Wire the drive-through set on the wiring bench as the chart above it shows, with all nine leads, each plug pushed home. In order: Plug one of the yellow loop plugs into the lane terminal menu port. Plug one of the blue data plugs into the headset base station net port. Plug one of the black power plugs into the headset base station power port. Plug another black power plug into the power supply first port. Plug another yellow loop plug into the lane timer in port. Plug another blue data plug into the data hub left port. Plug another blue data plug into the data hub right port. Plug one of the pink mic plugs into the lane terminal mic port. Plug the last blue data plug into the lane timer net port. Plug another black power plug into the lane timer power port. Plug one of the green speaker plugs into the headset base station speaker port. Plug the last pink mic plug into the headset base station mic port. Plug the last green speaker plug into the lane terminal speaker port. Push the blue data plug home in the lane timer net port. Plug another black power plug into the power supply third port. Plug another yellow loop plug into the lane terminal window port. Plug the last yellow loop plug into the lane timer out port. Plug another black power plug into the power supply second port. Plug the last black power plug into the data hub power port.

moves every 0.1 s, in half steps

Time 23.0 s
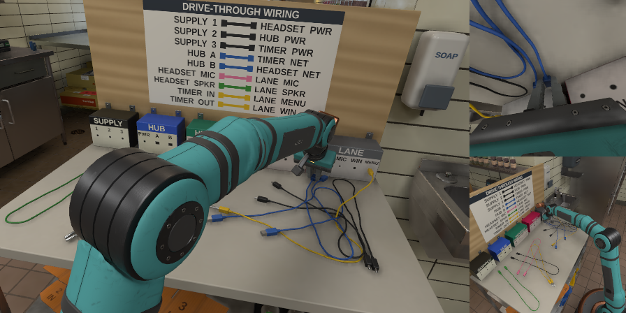C528 R572623454525586543413500550015

R482498496
R476496495
R476496495500500500510
R482496496500500500507
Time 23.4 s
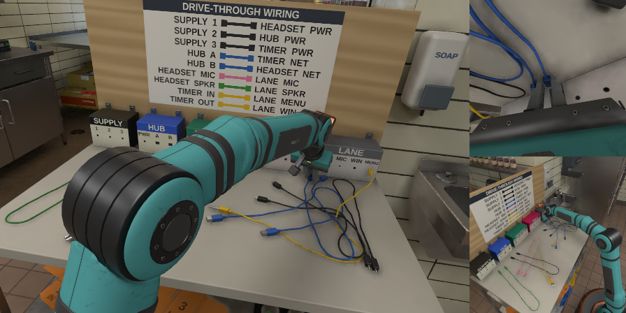C528 R569623454525587543413500550023

hold
hold
hold
hold
R498496499
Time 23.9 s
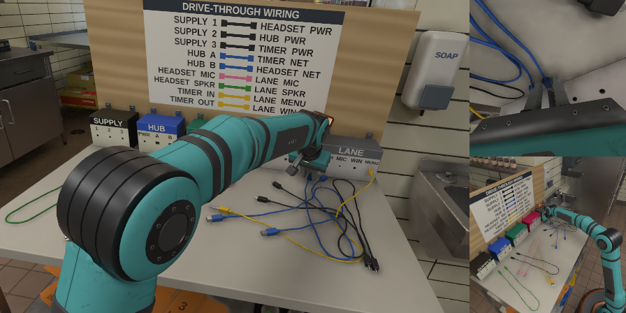C528 R568623454525587543413500550022

R501500503
R502504505500500500478
hold
hold
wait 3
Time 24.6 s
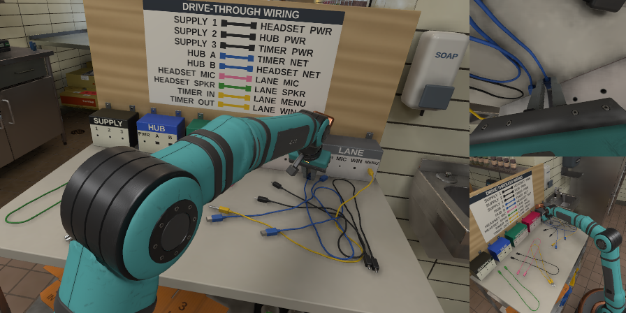C528 R568623455525587543413500550015

R504502506500500500510
R507502511500500500505
R507504511
hold
